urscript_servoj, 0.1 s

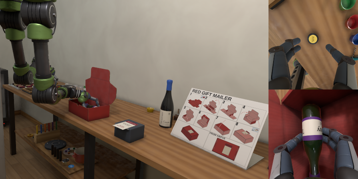R joints -49 2 84 -78 -71 -116, 504 -28 36, 48 -49 -73, -84 -2 -54, 47, tips 0 -34 145, 12 31 147, -12 28 146. L joints 53 11 104 39 -96 104, 427 576 124, 10 18 -98, 87 -50 0, 69, tips 0 44 146, 12 -42 147, -12 -43 147. Torso joints 669. Base. Camera -256 -1222 463, 67 72 -19, 74 -67 7
servoj([-0.8639, 0.0424, 1.4710, -1.3690, -1.2338, -2.0224]) # right
rq_move(161) # right
set_thumb([0.000, -0.034, 0.145]) # right
set_index([0.012, 0.031, 0.147]) # right
set_middle([-0.012, 0.028, 0.146]) # right
servoj([0.9291, 0.1984, 1.8142, 0.6742, -1.6789, 1.8074]) # left
rq_move(114) # left
set_thumb([0.000, 0.044, 0.146]) # left
set_index([0.012, -0.042, 0.147]) # left
set_middle([-0.012, -0.043, 0.147]) # left
set_torso([0.669])
set_base([0.000, 0.000, 0.0000])

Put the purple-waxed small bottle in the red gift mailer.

servoj([-0.8632, 0.0453, 1.4590, -1.3711, -1.2309, -2.0114]) # right
rq_move(150) # right
set_thumb([0.000, -0.036, 0.145]) # right
set_index([0.012, 0.035, 0.147]) # right
set_middle([-0.012, 0.033, 0.147]) # right
servoj([0.9277, 0.2004, 1.8111, 0.6732, -1.6781, 1.8079]) # left
set_index([0.012, -0.043, 0.147]) # left
set_base([0.000, 0.000, 0.0005])
